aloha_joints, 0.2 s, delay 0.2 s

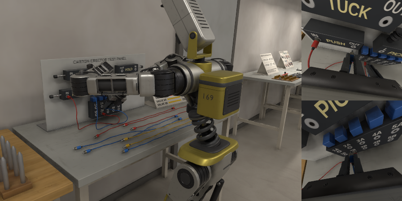R joints 95 1 -118 73 49 -47 108, 608 68 98, 71 19 -68, 0 -96 -26, 13. L joints 85 41 -84 98 -132 70 -117, 607 173 196, 71 0 -71, 0 -100 0, 12. Torso joints 442. Base. Camera -539 887 526, 67 -69 -27, -72 -70 2
[1.482, 0.720, -1.460, 1.718, -2.311, 1.219, -2.046, 0.11, 1.651, 0.009, -2.067, 1.283, 0.862, -0.820, 1.878, 0.11, 0.442, 0.000, 0.000, 0.000]

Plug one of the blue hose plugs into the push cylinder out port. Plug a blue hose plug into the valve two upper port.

[1.485, 0.664, -1.462, 1.584, -2.292, 1.164, -2.121, 0.00, 1.629, -0.033, -2.085, 1.130, 0.933, -0.736, 1.780, 0.00, 0.442, 0.000, 0.000, 0.000]
